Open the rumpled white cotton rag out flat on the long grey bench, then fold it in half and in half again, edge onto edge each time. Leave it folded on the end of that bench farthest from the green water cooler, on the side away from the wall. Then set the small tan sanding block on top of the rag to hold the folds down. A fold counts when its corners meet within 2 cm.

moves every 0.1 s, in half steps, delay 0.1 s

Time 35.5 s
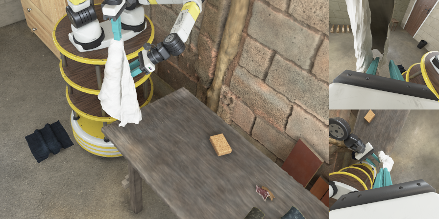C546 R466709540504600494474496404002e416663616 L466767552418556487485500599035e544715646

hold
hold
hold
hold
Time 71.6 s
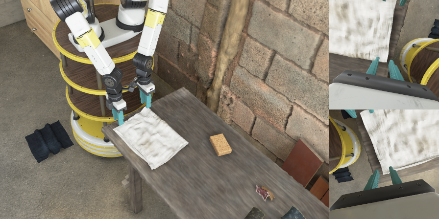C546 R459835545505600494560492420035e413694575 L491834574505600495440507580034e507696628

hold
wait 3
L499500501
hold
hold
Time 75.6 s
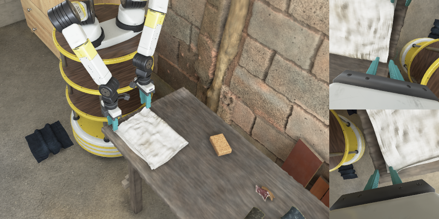C546 R452845545499600501560501420035e410703570 L491835574505600495440507580034e507697627

R511490498497498497500 L500526500500494500500
R520494495493496496500 L500526500500494500500
R524498494492496494500 L501526501
R526502492490496493500 L500524503
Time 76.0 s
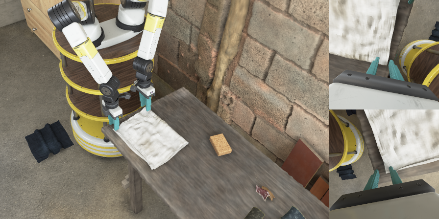C546 R455844544502600498561497421035e412702570 L491841573504600495436507577034e506701624

R517506495 L500518503
R507506499 L501512501
R501502501499500499500 L501506501
hold
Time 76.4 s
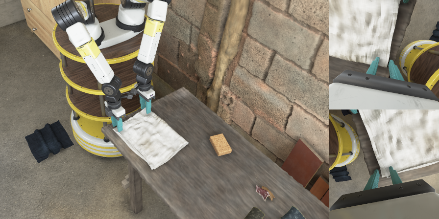C546 R458845543504600495562493422035e414702570 L491845573504600495436507577034e505703622

hold
hold
hold
R501502501 L500500503
R501504501 L500502503
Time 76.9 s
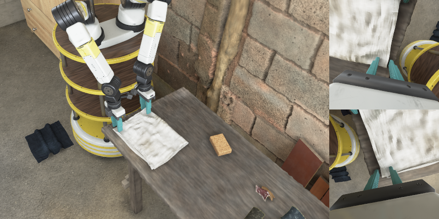C546 R458845543505600494562493422035e414702570 L491845573504600495436507577034e505703622

R500504503 L499504501
R500504503 L500504500
L501502501
hold
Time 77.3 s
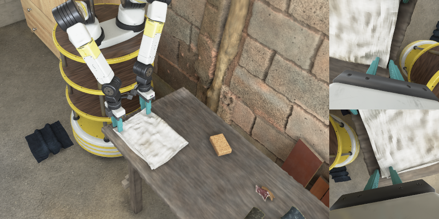C546 R458845543505600494562493422035e414703570 L491845573504600495436507577034e505703621

L501504501
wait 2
R500504503500500500465 L501502501499498499466
hold
L501502501499500499500
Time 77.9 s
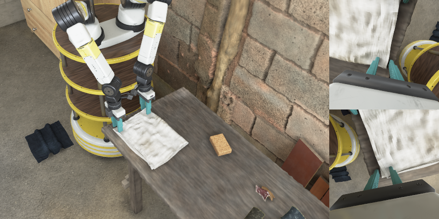C546 R458845543504600495562493422035e414703570 L491845573504600495436507576035e505703621

hold
hold
hold
L501504504
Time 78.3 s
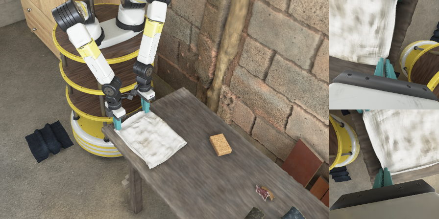C546 R458845543505600495562493422003e414703570 L491845573505600494436507576007e505703621

hold
L500506506
hold
R500506503500500500500
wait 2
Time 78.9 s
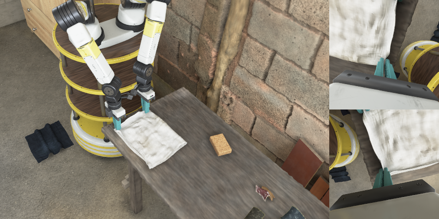C546 R458845543505600494562492422003e415702570 L491845573505600494436508576007e504703621

hold
R497504506 L498504507
R494502508 L495502510
R491498514 L493498512
R490492515 L492492515
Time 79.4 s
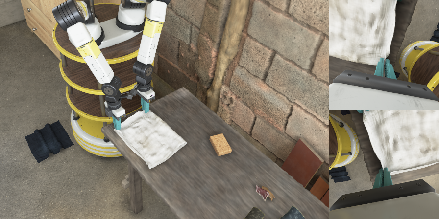C546 R458845543505600494562492422003e414701571 L491845574505600494436508576007e504702621

R494480511 L495480510
R500468503 L501466499
R513456488 L512454486
R523446475499500499500 L523446475
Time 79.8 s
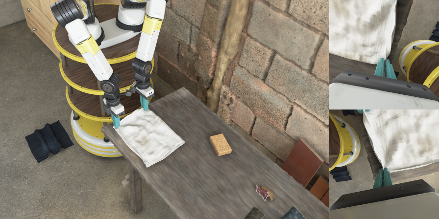C546 R458839543505600494562493422003e412698573 L491839573505600494436507577007e505698625

R532442464 L532444464499502499500
R540442455499500499500 L540444455
R546444446 L544444448
R550448442496500498500 L549448444497500500500
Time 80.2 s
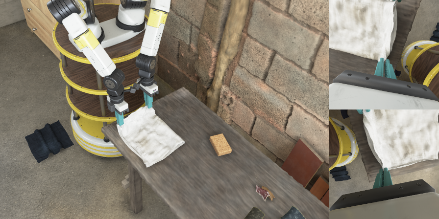C546 R465828535506600494562491422003e410697574 L498828565505600494437508577007e511697629

R553456440 L552458438496502498500
R555468435497500497500 L556468434497502497500
R557484433497500497500 L557484433497502497500
R557500433496500498500 L557500433
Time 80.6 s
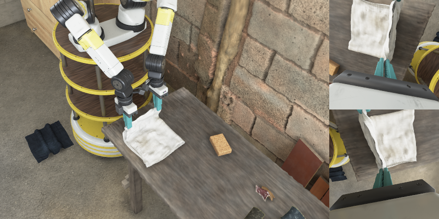C546 R478819518507599492562489423003e416703570 L512820549507599492438510578007e515703627

R554516438496500498500 L552516438497500497500
R548528446 L546528446494500497500
R538538456496500498500 L538538456494502497500
R531544466496500498500 L531544466
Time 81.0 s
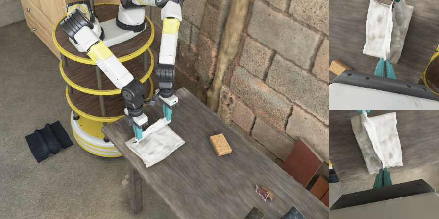C546 R488824507508599491562488423003e425716565 L521824537508599491438512578007e517716621

R523542475 L523542475
R518534481 L516536482
R513524488 L512524489499500499500
R509514495499500499500 L507514493
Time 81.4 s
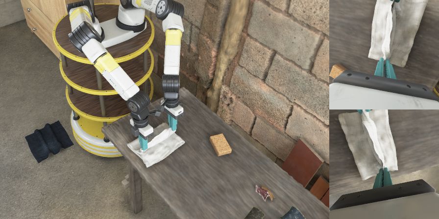C546 R493833501508599490562487423003e430726563 L526833531508599490439513578007e517725617

R503506500 L503506497
hold
hold
hold
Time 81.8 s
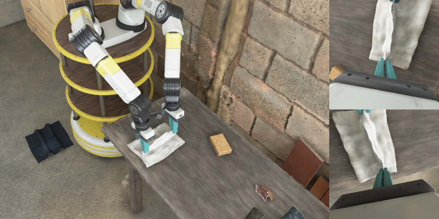C546 R494835501509599489562486423003e430727563 L527835530508599490439513578007e517726616

hold
hold
R499496501
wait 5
R501498499 L503498500
R504500493 L507498493
R509502486 L510500485
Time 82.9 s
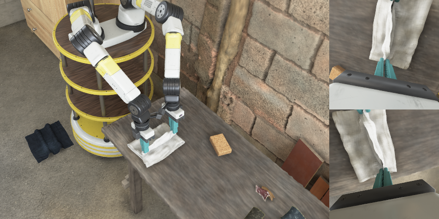C546 R494835500509599489562486423003e431728562 L527835530508599490439513578007e517728616

R511506482 L512502481
R511512482 L513508482499500499500
R510516485 L512516483
R510520488 L510520488
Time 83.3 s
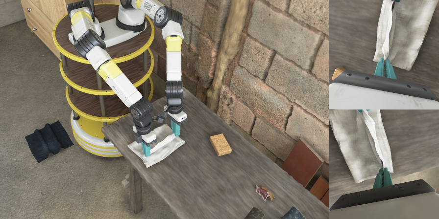C546 R496838495509599490562487423003e435735562 L530837525509599490439514578007e515735613

R509522492 L509522492
R506516495497500500500 L507516496
R503508497 L504510499
R501504501
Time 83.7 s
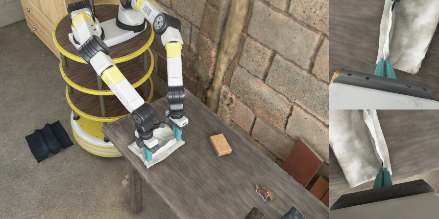C546 R498841493509599489562486423003e437739562 L532841523509599490439514578007e514740612

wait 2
L500498503
hold
R500498503500500500527 L500498503500500500523
hold
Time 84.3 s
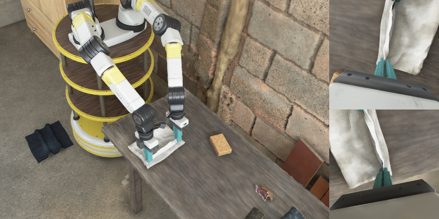C546 R498842493509599489562486423003e437740562 L532841523509599489439514578007e514740612

hold
L498498504
hold
hold
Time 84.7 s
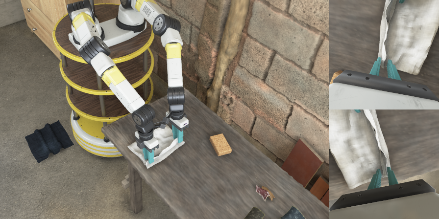C546 R498842493509599489562486423030e437740562 L532841523509599490439514578030e514740612

L500498503
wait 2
R501496499 L503498500
R503496494499500499500 L507498496497500500500
R506498486496500496500 L513498491494500497500
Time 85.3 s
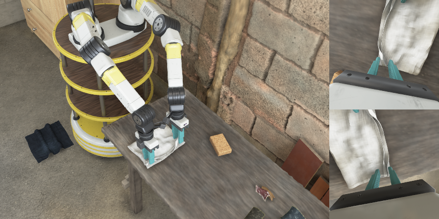C546 R499842492509599489562485423030e438741562 L532841522509599489439514578030e514741612

R509498478493500496500 L519496485495500494500
R512496475492500494500 L522494482492500494500
R514492476492500494500 L525492482492500494500
R511482479493500496500 L522480485492498494500
